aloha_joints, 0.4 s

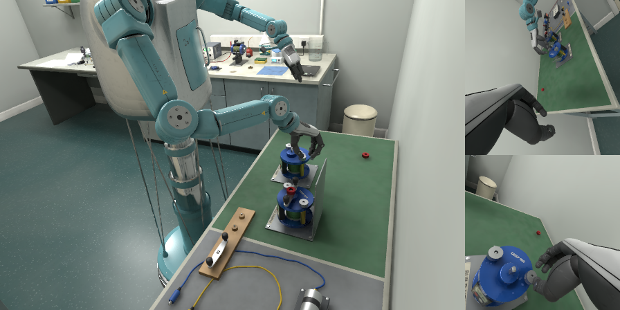R joints 28 29 -48 88 26 -51 20, 489 -143 109, 3 1 -100, 91 42 3, 20, tips 15 34 120, 25 68 126, 6 69 125. L joints 44 67 -64 104 73 -35 -39, 459 298 210, 31 14 -94, -42 91 0, 11, tips 16 -28 124, 16 -65 125, 6 -43 74. Torso joints 491. Base. Camera 458 -999 656, -20 82 -53, 98 18 -9
[0.768, 1.163, -1.121, 1.823, 1.279, -0.617, -0.676, 0.11, 0.016, -0.028, 0.124, 0.016, -0.065, 0.125, 0.006, -0.043, 0.074, 0.495, 0.501, -0.843, 1.542, 0.455, -0.885, 0.346, 0.20, 0.015, 0.034, 0.120, 0.025, 0.068, 0.126, 0.006, 0.069, 0.125, 0.491, 0.000, 0.000, 0.000]

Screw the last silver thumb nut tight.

[0.769, 1.163, -1.121, 1.825, 1.277, -0.619, -0.672, 0.11, 0.016, -0.028, 0.124, 0.015, -0.065, 0.125, 0.006, -0.043, 0.074, 0.485, 0.502, -0.851, 1.531, 0.457, -0.879, 0.340, 0.46, 0.018, 0.010, 0.127, 0.024, 0.068, 0.126, 0.006, 0.068, 0.126, 0.490, 0.000, 0.000, 0.000]
